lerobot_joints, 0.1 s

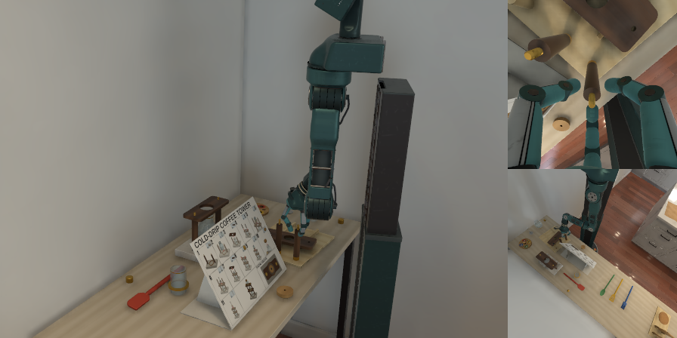R joints 90 -12 111 39 -91 102, 149 -235 138, 0 0 -100, -99 16 0, 38, tips 0 -27 152, 24 14 152, -24 14 153. Torso joints 811. Base. Camera 82 1689 1094, 12 -93 -35, -99 -14 3
{"j1.pos": 90.2, "j2.pos": -12.4, "j3.pos": 111.0, "j4.pos": 39.4, "j5.pos": -91.1, "j6.pos": 102.3, "grip.pos": 26, "thumb_x.pos": 0.0, "thumb_y.pos": -27.0, "thumb_z.pos": 152.4, "index_x.pos": 24.1, "index_y.pos": 13.9, "index_z.pos": 152.0, "middle_x.pos": -23.8, "middle_y.pos": 13.8, "middle_z.pos": 152.5, "t1.pos": 810.5, "forward.pos": 0.0, "left.pos": 0.0, "turn_left.pos": 0.0}

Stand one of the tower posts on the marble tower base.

{"j1.pos": 90.2, "j2.pos": -12.5, "j3.pos": 106.8, "j4.pos": 39.5, "j5.pos": -87.6, "j6.pos": 99.4, "grip.pos": 22, "thumb_x.pos": 0.0, "thumb_y.pos": -26.0, "thumb_z.pos": 152.4, "index_x.pos": 24.1, "index_y.pos": 13.9, "index_z.pos": 153.0, "middle_x.pos": -22.8, "middle_y.pos": 12.8, "middle_z.pos": 152.5, "t1.pos": 810.6, "forward.pos": 0.0, "left.pos": 0.0, "turn_left.pos": 0.0}
